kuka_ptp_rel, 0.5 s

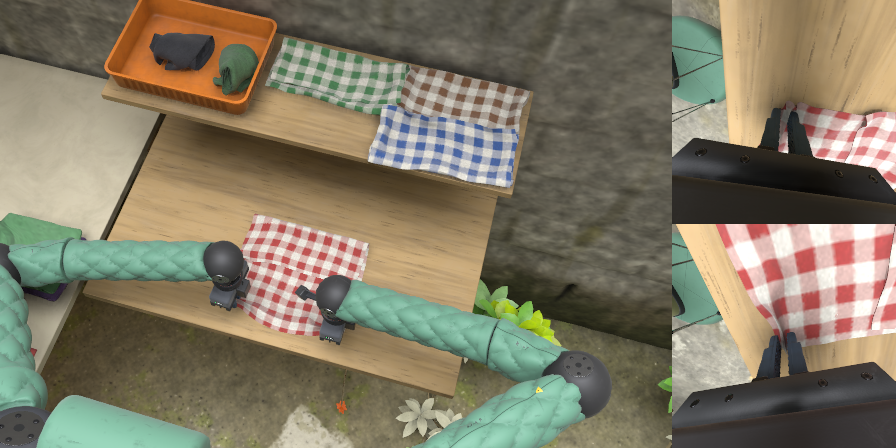R joints 88 48 -111 127 75 -74 -8, 567 -157 14, 0 -1 -100, 100 1 0, 11. L joints 56 42 -74 125 65 -98 165, 575 95 14, 0 0 -100, 100 -6 0, 12. Torso joints 653. Base. Camera -19 -317 1705, 45 12 -89, 28 -96 1

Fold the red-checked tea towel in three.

R: PTP_REL {A1 -0.02, A2 -0.12, A3 0.23, A4 -0.75, A5 0.26, A6 0.14, A7 -0.70}
R: GRIP(0.0)
L: PTP_REL {A1 0.03, A2 -0.10, A3 0.35, A4 -0.79, A5 0.33, A6 0.38, A7 -0.61}
L: GRIP(0.0)
